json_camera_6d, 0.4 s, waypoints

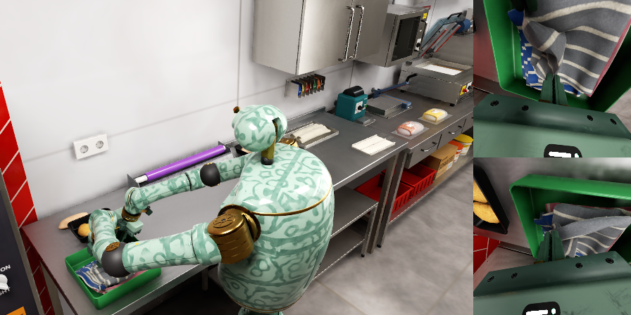R -450 319 1506, -44 82 37, 79 55 -28, 3. L -491 381 1419, -23 81 55, 65 54 -53, 2. Base. Camera 1105, 3 -88 -48
{"right": {"position": [-0.450, 0.319, 1.506], "rotation": [0.435, -0.168, 0.884, 0.788, 0.547, -0.283], "gripper": 0.003}, "left": {"position": [-0.491, 0.381, 1.419], "rotation": [0.722, -0.237, 0.650, 0.654, 0.541, -0.529], "gripper": 0.002}, "base": [0.000, 0.000, 0.000]}

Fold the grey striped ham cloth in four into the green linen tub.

{"right": {"position": [-0.440, 0.301, 1.490], "rotation": [0.467, -0.162, 0.869, 0.776, 0.546, -0.315], "gripper": 0.000}, "left": {"position": [-0.487, 0.361, 1.407], "rotation": [0.718, -0.242, 0.653, 0.655, 0.552, -0.516], "gripper": 0.001}, "base": [0.000, 0.000, 0.000]}
